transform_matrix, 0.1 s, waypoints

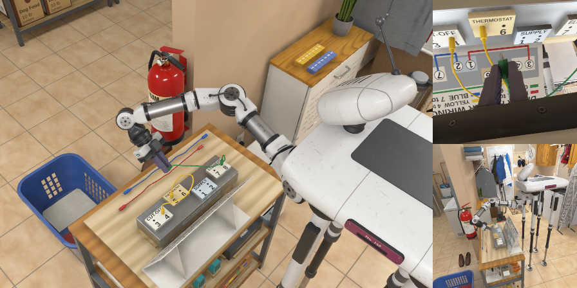R 665 175 998, -70 -14 -70, 22 -98 -2, 12. Base. Camera -28 785 2175, 41 -52 -75, -74 -67 6
matrix: 0.681 0.216 -0.700 0.665 0.163 -0.976 -0.143 0.175 -0.714 -0.016 -0.700 0.998; gripper: 0.012
base: 0.000 0.000 0.000

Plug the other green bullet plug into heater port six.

matrix: 0.405 -0.131 -0.905 0.644 -0.042 -0.991 0.124 0.156 -0.913 -0.012 -0.407 0.961; gripper: 0.000
base: 0.001 0.000 0.001
